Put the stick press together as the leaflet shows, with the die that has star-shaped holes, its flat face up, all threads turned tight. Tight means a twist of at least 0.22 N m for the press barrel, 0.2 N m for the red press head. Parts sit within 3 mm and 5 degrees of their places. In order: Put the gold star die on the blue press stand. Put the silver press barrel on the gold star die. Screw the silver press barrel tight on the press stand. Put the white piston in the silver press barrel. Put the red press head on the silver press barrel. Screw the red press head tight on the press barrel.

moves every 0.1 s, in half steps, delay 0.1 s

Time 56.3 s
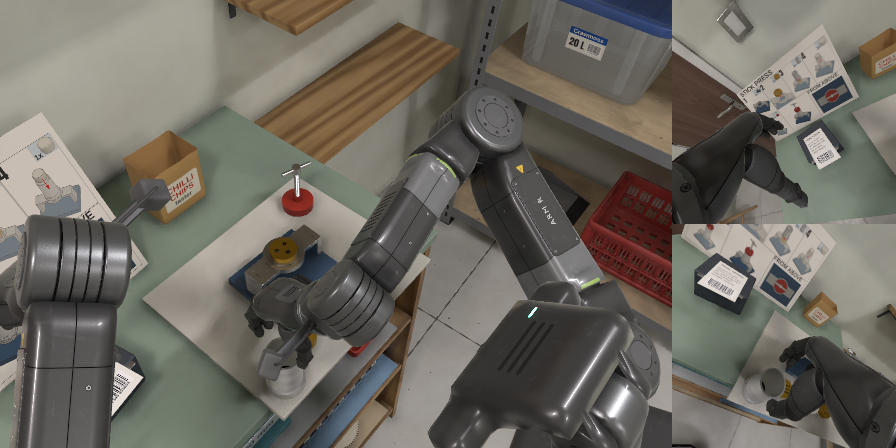C549 R484683356500600500428500569062t515509624i524585626m506585626r490540566l478539559e547629403 L431639335500600500588500452096t515512623i521394624m504394625r487393622l472396602e459628253

R503534499
R503534499
R503530499
R503524499
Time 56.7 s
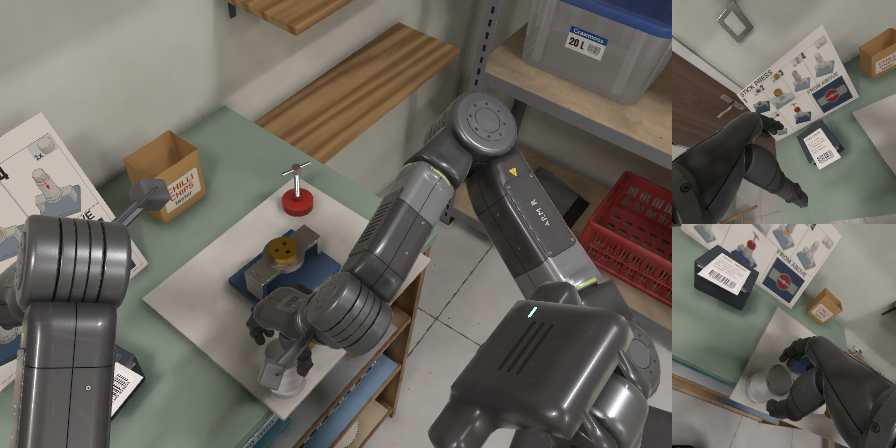C549 R484689356500600500428500569062t515509624i524585626m506585626r490540566l478539559e546632404 L431639335500600500588500452096t515512623i521394624m504394625r487393622l472396602e459628253

R503514499
hold
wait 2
Rt500506500i500495500m500495500
hold
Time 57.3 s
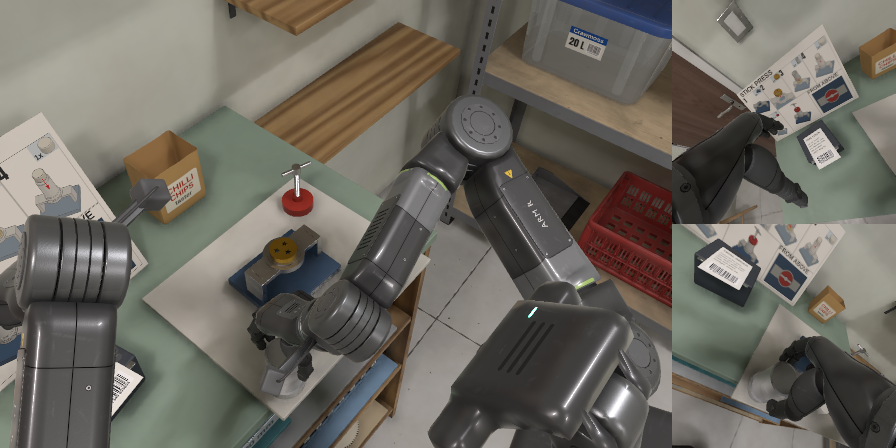C549 R484692356500600500428500569062t515509624i524585626m506585626r490540566l478539559e545634404 L431639335500600500588500452096t515512623i521394624m504394625r487393622l472396602e459628253

Rm500494500
Rt500504500i500495500m500494499
Rt500504500i500495500m500494499
Rt500499500i500495500m500494500
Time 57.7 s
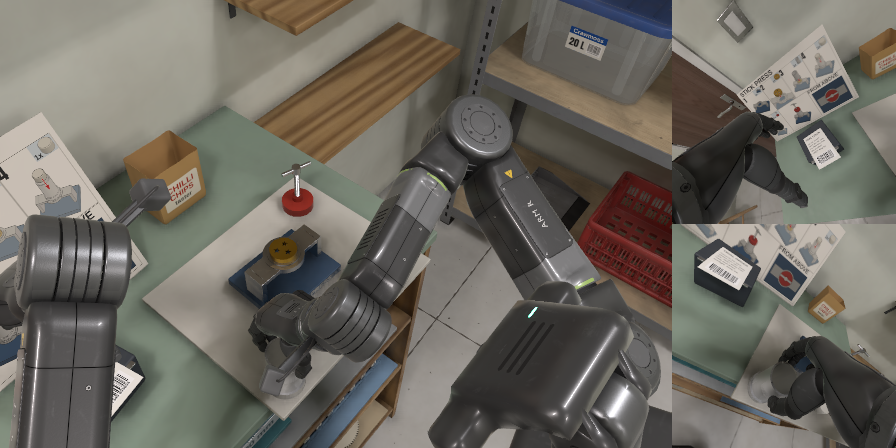C549 R484692356500600500428500569050t515514624i524579626m506579626r490540566l478539559e545634404 L431639335500600500588500452096t515512623i521394624m504394625r487393622l472396602e459628253

Rt500499500i500499500m500499500
Rt500506499i499498499m500498499r500500499
Rt501513499i499496499m500497499r500500497l501500498
Rt501517498i499494499m500494498
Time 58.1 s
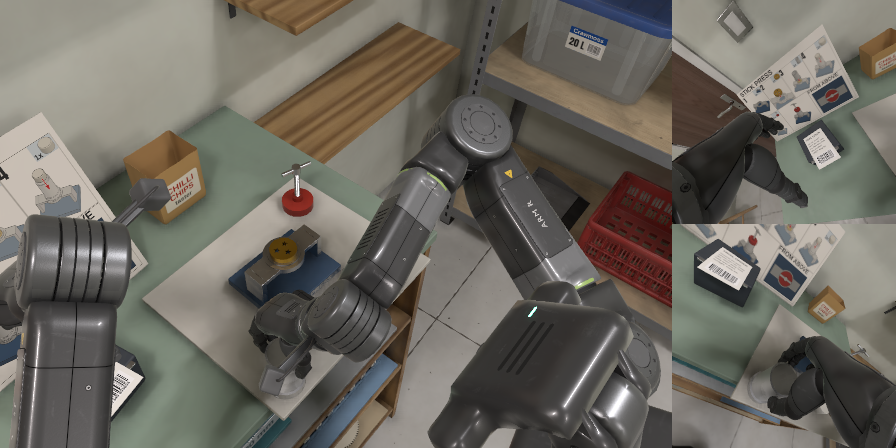C549 R484692356500600500428500569048t515513624i524576626m506576625r490540566l478539559e545634404 L431639335500600500588500452096t515512623i521394624m504394625r487393622l472396602e459628253

R501492498t501515498i500493499r500500497l501501497
R500482500t501515498i499491499m500492498r500500497
R499468508500498500500r500500497l501500498
R501452521497494501500r500500497l500500498
